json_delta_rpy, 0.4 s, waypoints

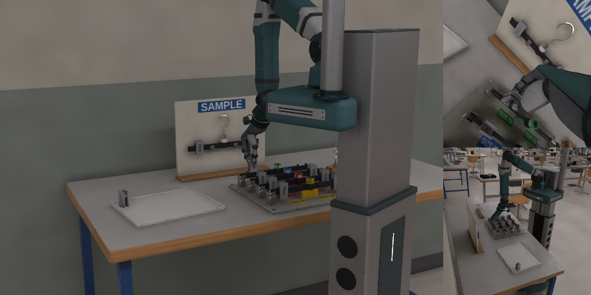R 444 -103 106, -15 6 -99, 94 -30 -16, 15, tips 15 29 124, 20 60 125, 3 59 125. Base. Camera -796 1296 593, 69 -69 -23, -71 -70 -1

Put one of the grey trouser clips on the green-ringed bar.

{"arm": {"position": {"x": 0.6, "y": -0.3, "z": -32.9}, "rotation": {"roll": 0.0, "pitch": -0.1, "yaw": -0.1}, "grip": 0.00, "thumb": {"thumb_x": 1.5, "thumb_y": 17.7, "thumb_z": -5.3}, "index": {"index_x": -0.3, "index_y": -13.0, "index_z": -5.0}, "middle": {"middle_x": 0.6, "middle_y": -7.0, "middle_z": -3.1}}, "base": {"forward": 0.1, "left": 0.0, "turn_left": 0.0}}
